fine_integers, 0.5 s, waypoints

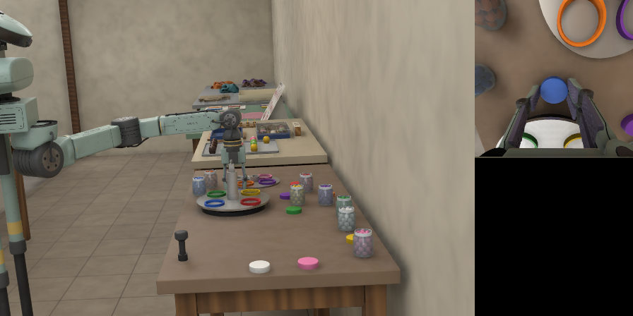R 839 188 22, 1 0 -100, 99 -17 1, 47. Base. Camera 533 -1812 539, 15 97 -20, 98 -17 -5
83927,18754,2153,23943,20265,51,4735,0,0,0

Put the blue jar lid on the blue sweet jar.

81299,19740,9918,23990,20305,-12,3798,0,0,0
